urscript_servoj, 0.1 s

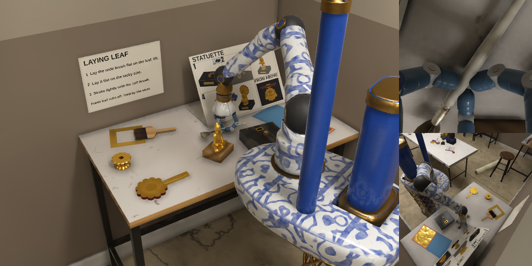R joints 52 62 42 97 -57 45 -143, 507 -182 814, 0 0 -100, -95 31 0, 11, tips 0 -16 132, 11 7 131, -11 7 131. Torso joints 589. Base. Camera -441 933 1763, 58 -60 -55, -73 -69 -3
servoj([0.9114, 1.0855, 0.7327, 1.7011, -1.0030, 0.7774, -2.4999])
rq_move(235)
set_thumb([0.000, -0.016, 0.132])
set_index([0.011, 0.007, 0.131])
set_middle([-0.011, 0.007, 0.131])
set_torso([0.589])
set_base([0.000, 0.000, 0.0000])

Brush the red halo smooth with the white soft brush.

servoj([0.9004, 1.1086, 0.7139, 1.6942, -1.0206, 0.7544, -2.4921])
rq_move(255)
set_thumb([0.000, -0.009, 0.127])
set_index([0.010, 0.001, 0.129])
set_middle([-0.011, 0.002, 0.130])
set_base([0.000, 0.000, -0.0001])
